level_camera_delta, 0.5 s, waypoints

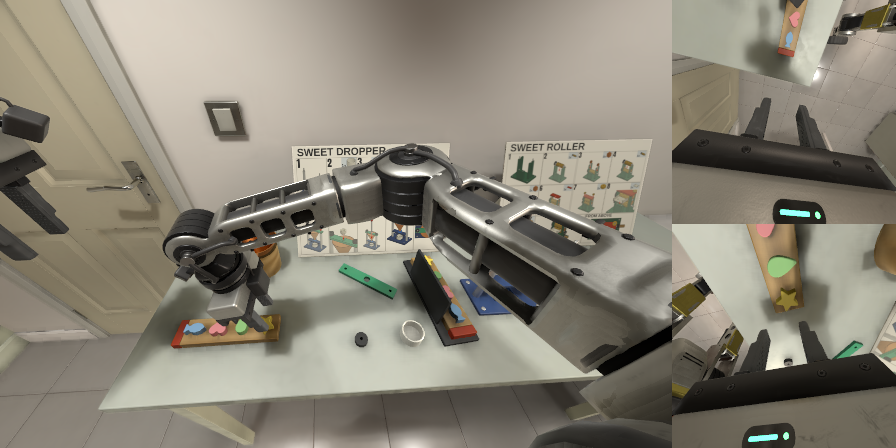R -139 410 218, 22 98 2, -6 0 100, 42. L -385 200 209, 0 100 0, 7 0 -100, 36. Base. Camera 507, 0 65 76, 100 0 0

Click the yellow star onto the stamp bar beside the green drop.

R541445472500500500528 L500500500
